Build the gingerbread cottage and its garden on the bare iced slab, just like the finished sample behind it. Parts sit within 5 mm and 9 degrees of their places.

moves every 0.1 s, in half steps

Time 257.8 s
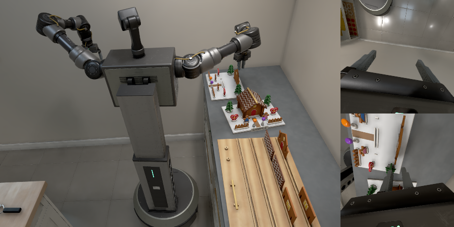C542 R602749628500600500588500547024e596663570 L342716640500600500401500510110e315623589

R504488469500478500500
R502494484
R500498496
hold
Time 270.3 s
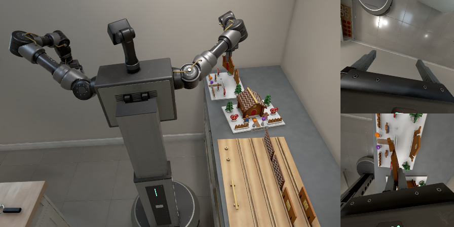C542 R579731629500600500594500534007e575651570 L323716589500600500400500494110e304623534

R487582539500526500500
R486598548499534498500
R485604550499538498500
R486604545500532500500
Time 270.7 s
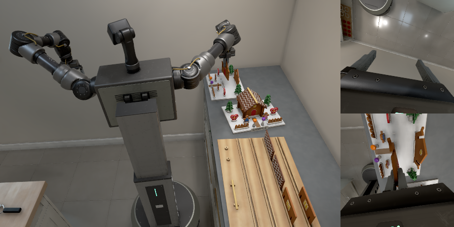C542 R576750638500600499599500514007e567663580 L323717589500600500400500494110e304623534

R488598536502524499500
R494576523502514499500
R497554509
R501528502
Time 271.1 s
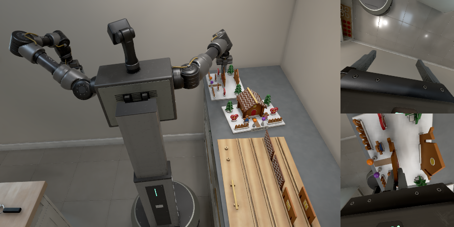C542 R575766643500600499600500502007e559676587 L322717589500600500400500494110e304623534

hold
hold
hold
hold
R500502500
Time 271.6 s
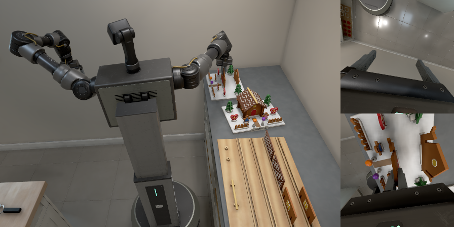C542 R575767644500600499600500502007e559676587 L322717589500600500400500494110e304623534

R499504498
R499508498
R500508500
R500510500
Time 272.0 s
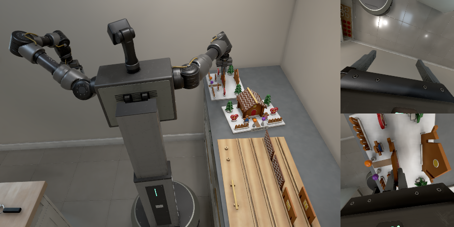C542 R575769643500600499600500502007e558677587 L323717589500600500400500494110e304623534

R500508500
R499508498
R500508500
R500510500
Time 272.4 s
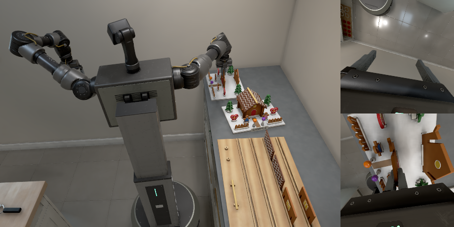C542 R575770643500600499600500502007e558679587 L322717589500600500400500494110e304623534

R500510500
R500510500
R500508500
R499506498
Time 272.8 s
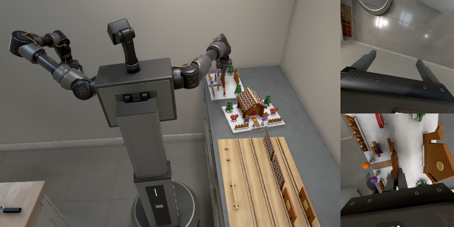C542 R575772644500600499600500502007e557680588 L322717589500600500400500494110e304623534

R499504498
hold
hold
hold
R500504500498500501517
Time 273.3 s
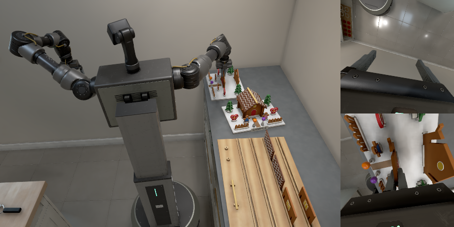C542 R575773643500600500600500502007e558680587 L322717589500600500400500494110e304623534

hold
hold
hold
R499490498
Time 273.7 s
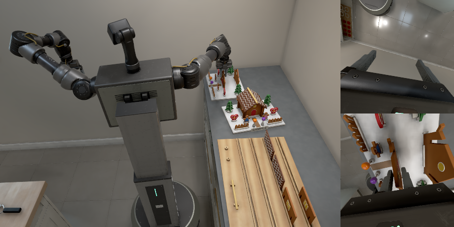C542 R575773644500600499600500502024e557681588 L323717589500600500400500494110e304624534

R499474498
R500448500
R502424499
R509412492500498500500
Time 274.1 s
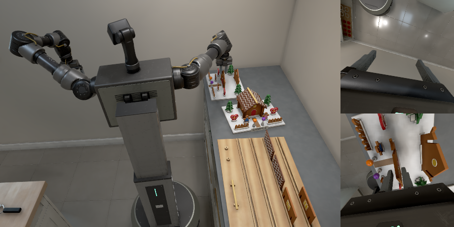C542 R574764644500600499600500502024e559675587 L322717589500600500400500494110e304623534

R520420480500496500500
R539444461500484500500
R559474440500470500500
R575500425500456500500
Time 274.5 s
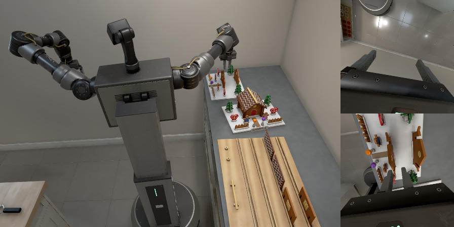C542 R581752637501600500599499513024e569665579 L322717589500600500400500494110e304624534

R581514419499448503500
R584516419498442501500
R581516419500438500500e556516432
R581516419500436500500
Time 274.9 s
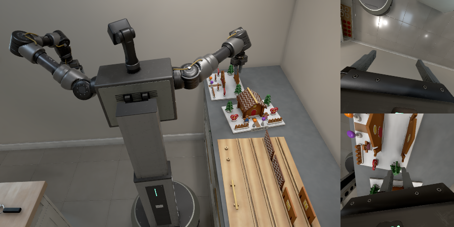C542 R598755621500600500587500550024e582665565 L323716589500600500400500494110e304623534

R583518418500440500500
R582518421500444500500e539516439
R575516425500454500500
R563512435500466500500
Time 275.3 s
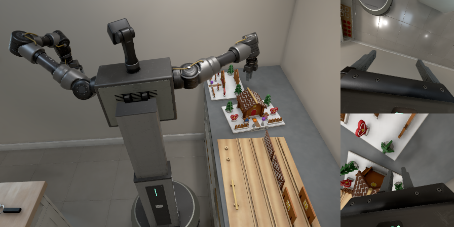C542 R614759605500600500562500578024e590669552 L323717589500600500400500494110e304623534

R546508453500478500500
R528504473500488500500
hold
R502500499
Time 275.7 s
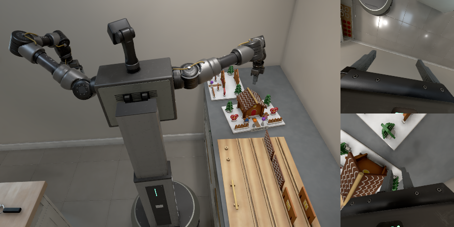C542 R621760598500600500553500585024e592670548 L323717589500600500400500494110e304623534

hold
hold
hold
B500500495
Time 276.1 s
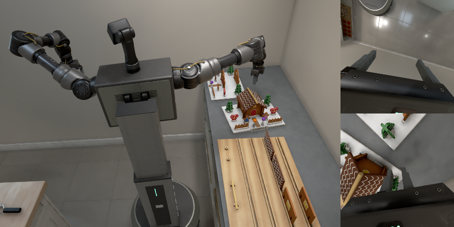C542 R621760598500600500553500585024e592670548 L323717589500600500400500494110e304623534

B500500487
B500500477
R503502498 L503500501 B500500467
B500500458
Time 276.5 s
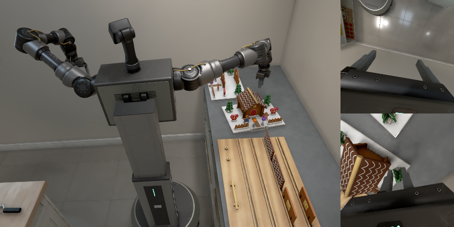C542 R627760587500600500558500581024e596670539 L329717596500600500400500500110e307623542

R504502495 L506498501 B500500450
B500500443
B500500436
B500500430
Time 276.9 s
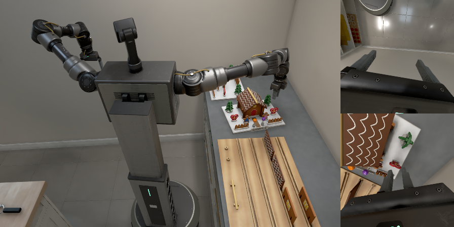C542 R643760550500600500573500569024e603670513 L352717616500600500402500519110e318623564

L500500500 B500500424
R501500497 B500500420
B500500419
B500500417
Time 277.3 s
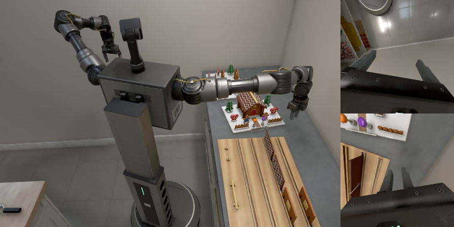C542 R653760501500600500587500549024e604670475 L385717634500600500409500541110e340623591

B500500417
B500500417
B500500420
B500500423
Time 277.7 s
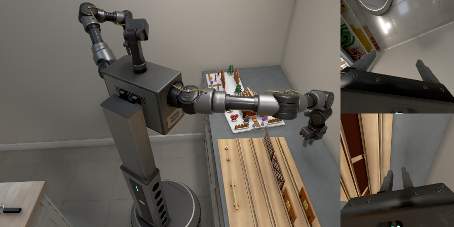C542 R650760451500600500596500527024e597670436 L422717643500600500421500562110e368623612

B500500426
B500500431
B500500439
B500500447
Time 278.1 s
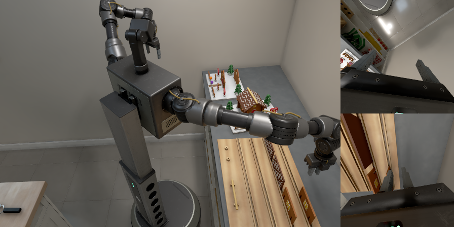C542 R639760410500600500600500508024e583670406 L453717644500600500435500576110e395623625

R499498503 L497500502 B500500454
B500500463
R500498504 B500500471
L498500501 B500500481
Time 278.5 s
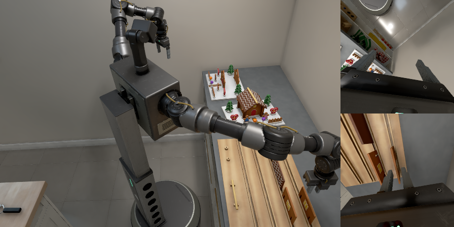C542 R630760391500600500600500498024e573670390 L469716642500600500443500582110e412623629

B500500491
R500498504 L496500500
hold
L497502502
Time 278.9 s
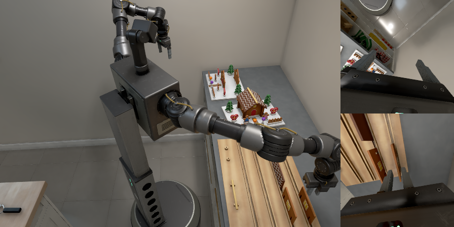C542 R630760390500600500600500497024e572670389 L470717642500600500444500583110e414623630

R499500498
hold
hold
R500500500
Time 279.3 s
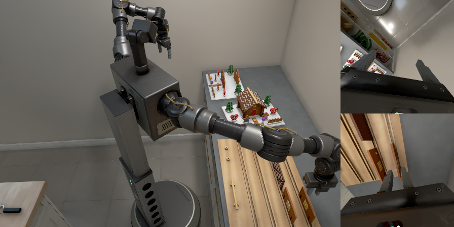C542 R630760390500600500600500497024e572670389 L470717642500600500444500583110e413623630

hold
hold
R499516498
R497532495
R495544492
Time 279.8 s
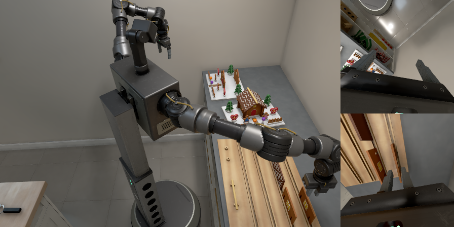C542 R629762390500600500600500497024e572671389 L470717642500600500444500583110e413623630

R497540492
R500526496
hold
hold
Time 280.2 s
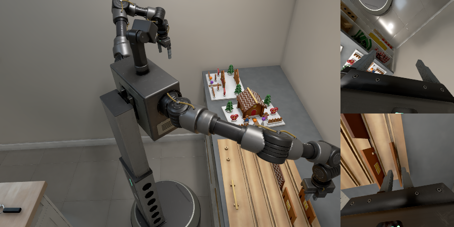C542 R629769388500600500600500497024e573673389 L470717642500600500444500583110e413623630

R498498501
hold
R500506500499502498500
R500516500
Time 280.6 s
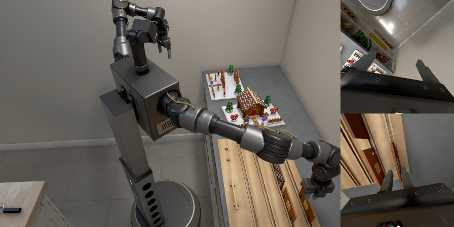C542 R629769389500600500600500496024e572673389 L470717642500600500444500583110e413623630

R497530499499502498500
R500542500
R500544500
R500536500
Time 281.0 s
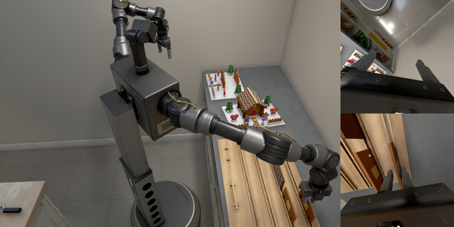C542 R629775389501600499600499496024e573677391 L470717642500600500444500583110e413623630

R499522498
hold
hold
hold
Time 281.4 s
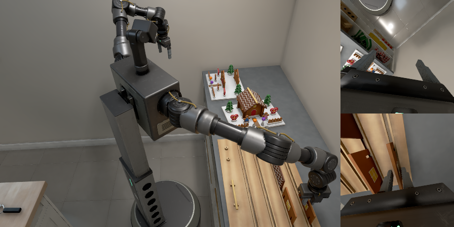C542 R629779388501600500600499496024e574678391 L470717642500600500444500583110e413623630

R500500500500500500493
hold
hold
hold
